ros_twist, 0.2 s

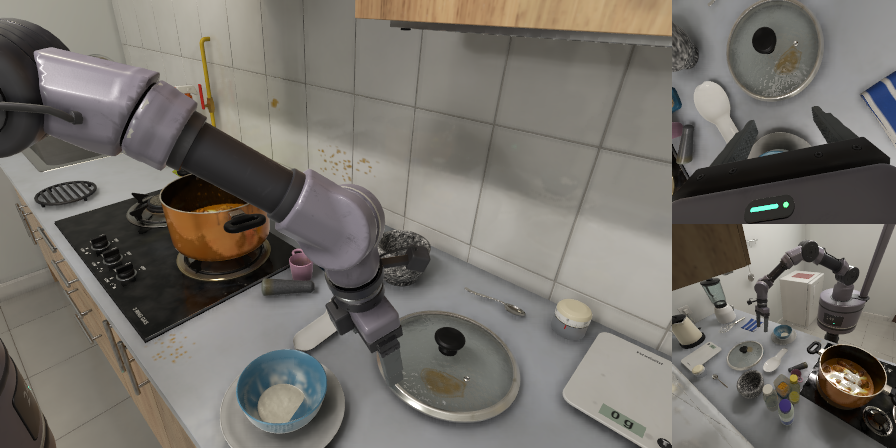R 563 -364 126, 31 3 -95, -30 -94 -13, 90. Camera 217 -634 588, 61 62 -50, 72 -70 0

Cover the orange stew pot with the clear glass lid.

twist: {linear: {x: 0.221, y: -0.036, z: 0.022}, angular: {x: -0.44, y: -0.45, z: -0.33}}
gripper: {position: 0.090}
